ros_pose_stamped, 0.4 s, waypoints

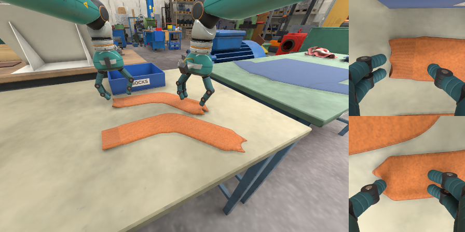R 590 -66 44, 2 5 -100, 62 78 5, 58, tips 0 -38 146, 12 37 147, -12 37 147. L 635 215 43, 0 -2 -100, 36 -93 1, 57, tips 0 38 145, 12 -36 146, -12 -37 147. Base. Head 0 36. Camera 196 0 253, 81 0 -59, 0 -100 0
right_pose: {position: {x: 0.5897, y: -0.0658, z: 0.0444}, orientation: {x: 0.330, y: 0.943, z: 0.027, w: 0.003}}
right_gripper: {position: 0.0577}
right_thumb: {thumb_x: 0.0000, thumb_y: -0.0379, thumb_z: 0.1455}
right_index: {index_x: 0.0115, index_y: 0.0368, index_z: 0.1469}
right_middle: {middle_x: -0.0115, middle_y: 0.0370, middle_z: 0.1473}
left_pose: {position: {x: 0.6351, y: 0.2150, z: 0.0432}, orientation: {x: 0.983, y: 0.185, z: -0.002, w: 0.007}}
left_gripper: {position: 0.0574}
left_thumb: {thumb_x: 0.0000, thumb_y: 0.0378, thumb_z: 0.1453}
left_index: {index_x: 0.0115, index_y: -0.0361, index_z: 0.1462}
left_middle: {middle_x: -0.0115, middle_y: -0.0372, middle_z: 0.1470}
base: {forward: 0.0000, left: 0.0000, turn_left: 0.000}
head: {pan: -0.001, tilt: 0.629}

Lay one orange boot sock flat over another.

right_pose: {position: {x: 0.5924, y: -0.0602, z: 0.0403}, orientation: {x: 0.331, y: 0.943, z: 0.017, w: -0.001}}
right_gripper: {position: 0.0572}
right_thumb: {thumb_x: 0.0000, thumb_y: -0.0384, thumb_z: 0.1449}
right_index: {index_x: 0.0115, index_y: 0.0364, index_z: 0.1469}
right_middle: {middle_x: -0.0115, middle_y: 0.0365, middle_z: 0.1472}
left_pose: {position: {x: 0.6367, y: 0.2102, z: 0.0403}, orientation: {x: 0.983, y: 0.185, z: -0.006, w: -0.009}}
left_gripper: {position: 0.0577}
left_thumb: {thumb_x: 0.0000, thumb_y: 0.0384, thumb_z: 0.1453}
left_index: {index_x: 0.0115, index_y: -0.0362, index_z: 0.1461}
left_middle: {middle_x: -0.0115, middle_y: -0.0380, middle_z: 0.1467}
base: {forward: 0.0000, left: -0.0003, turn_left: 0.000}
